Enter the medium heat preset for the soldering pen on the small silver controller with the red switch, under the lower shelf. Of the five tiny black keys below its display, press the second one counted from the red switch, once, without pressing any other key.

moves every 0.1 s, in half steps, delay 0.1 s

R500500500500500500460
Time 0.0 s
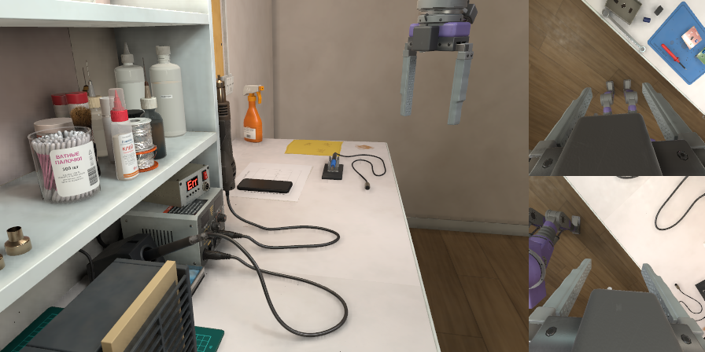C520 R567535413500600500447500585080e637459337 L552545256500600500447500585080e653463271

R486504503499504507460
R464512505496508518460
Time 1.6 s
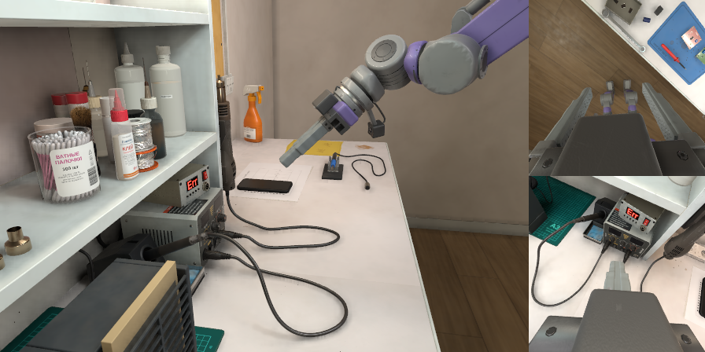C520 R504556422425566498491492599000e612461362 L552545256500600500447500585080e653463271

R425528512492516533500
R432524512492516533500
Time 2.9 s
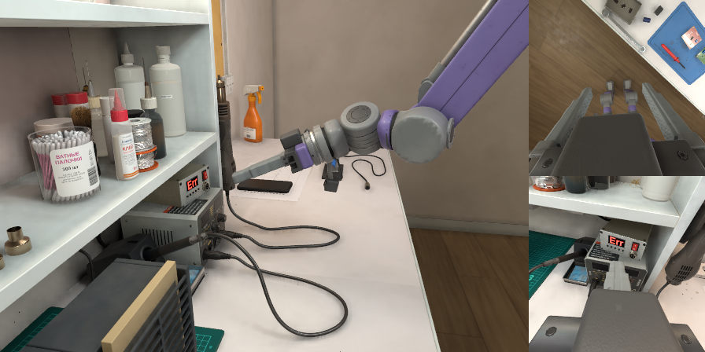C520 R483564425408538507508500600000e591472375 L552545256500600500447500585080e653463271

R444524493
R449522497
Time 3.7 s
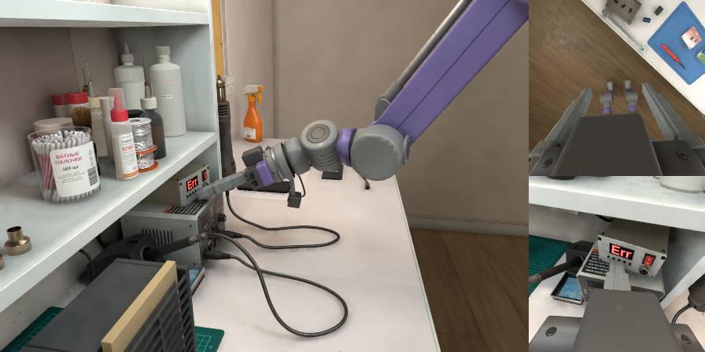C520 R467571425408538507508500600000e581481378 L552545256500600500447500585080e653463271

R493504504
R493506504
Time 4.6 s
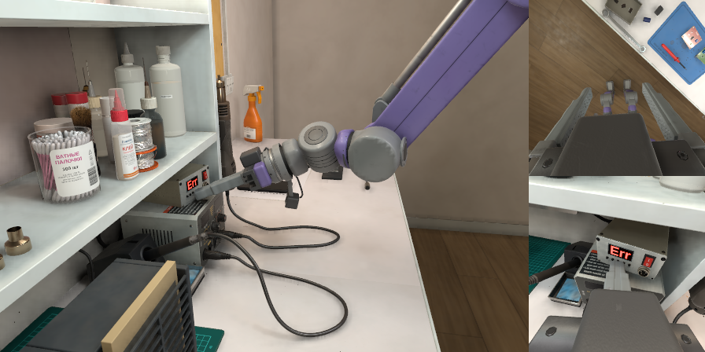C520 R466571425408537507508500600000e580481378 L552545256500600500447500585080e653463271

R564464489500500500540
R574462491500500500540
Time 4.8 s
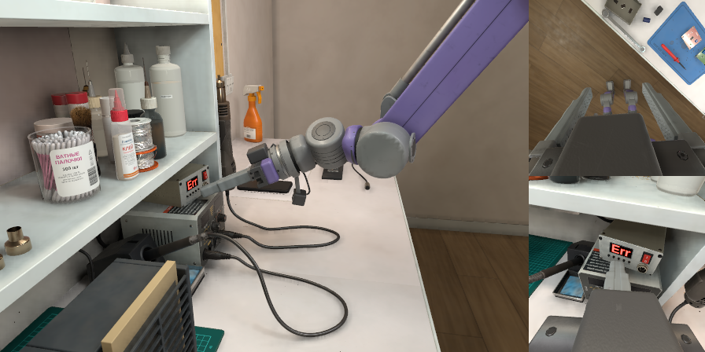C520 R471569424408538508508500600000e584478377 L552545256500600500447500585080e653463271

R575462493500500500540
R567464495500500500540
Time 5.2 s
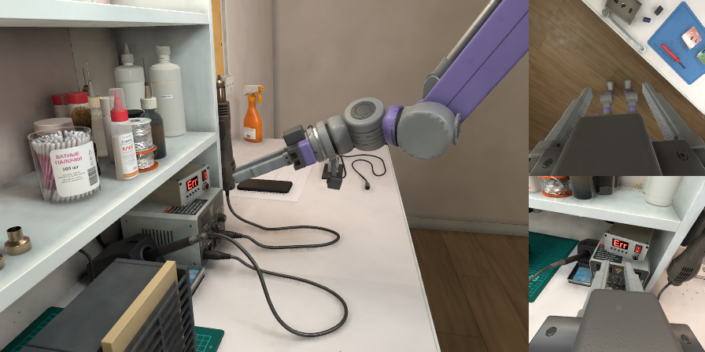C520 R487560423408538508508500600030e595469372 L552545256500600500447500585080e653463271

R535482498500500500535
R517490498
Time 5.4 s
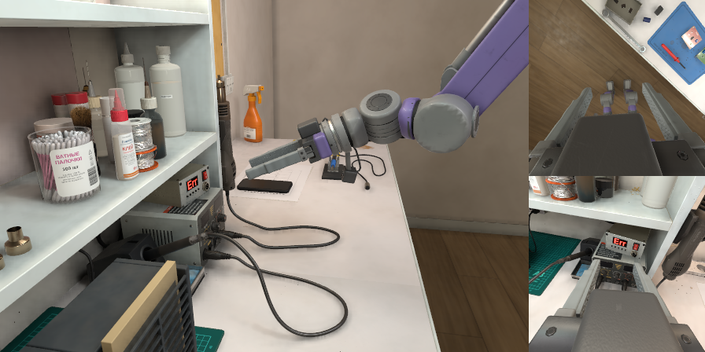C520 R493557422408538508508500600059e599467370 L552545256500600500447500585080e653463271

hold
R500500500
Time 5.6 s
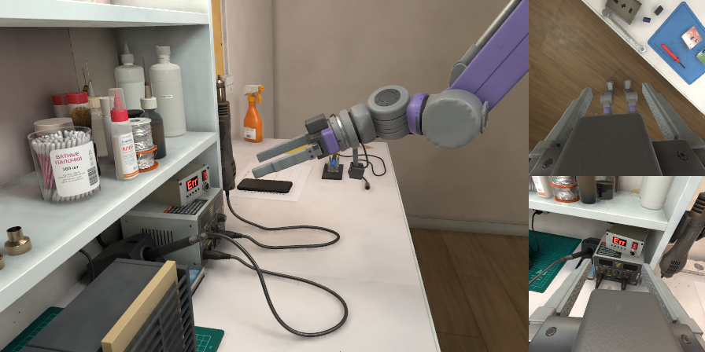C520 R495556422408538508508500600080e601465369 L552545256500600500447500585080e653463271

hold
hold
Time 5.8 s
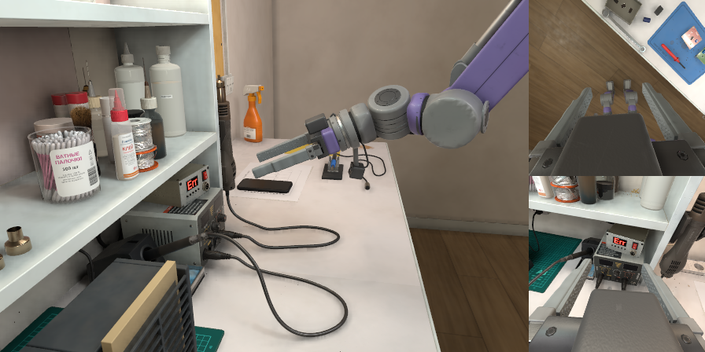C520 R495556422408538508508500600080e601465369 L552545256500600500447500585080e653463271

hold
hold
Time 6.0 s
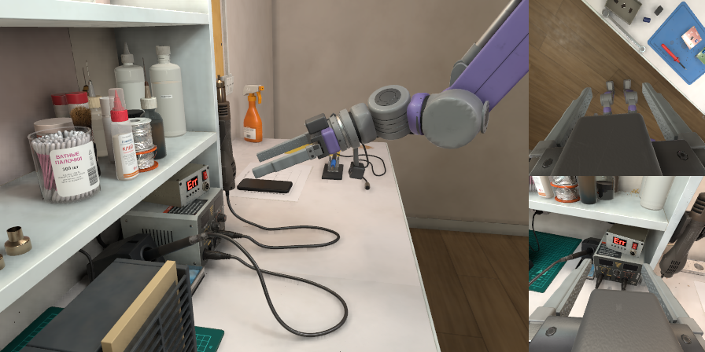C520 R495556422408538508508500600080e601465369 L552545256500600500447500585080e653463271

hold
hold
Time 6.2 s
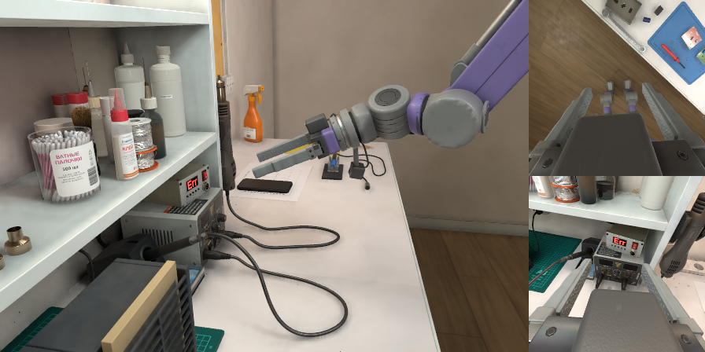C520 R495556422408538508508500600080e601465369 L552545256500600500447500585080e653463271

hold
hold
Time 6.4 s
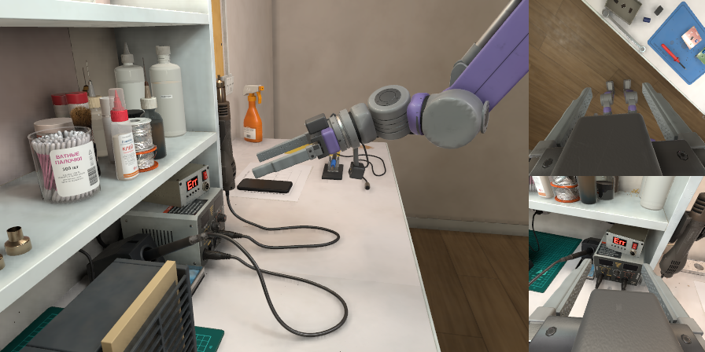C520 R495556422408538508508500600080e601465369 L552545256500600500447500585080e653463271

done
